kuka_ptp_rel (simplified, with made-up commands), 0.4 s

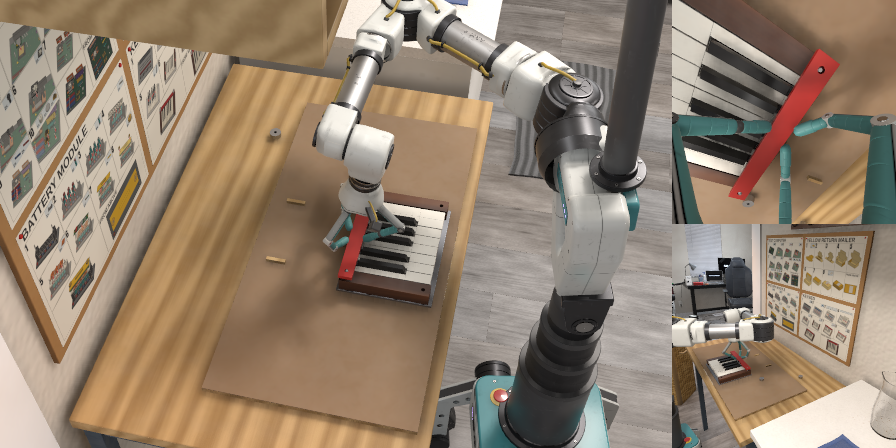R joints 101 47 -98 121 -97 87 -94, 439 -136 38, 11 -7 -99, 97 -20 13, 30, tips 0 -24 166, 16 12 165, -16 12 165. Torso joints 281. Base. Camera 419 1043 1513, 3 -64 -77, -100 -3 -1

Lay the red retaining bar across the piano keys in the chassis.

PTP_REL {A1 -0.50, A2 -0.44, A3 -0.34, A4 -0.66, A5 -0.17, A6 0.06, A7 -0.23}
GRIP(15.3)
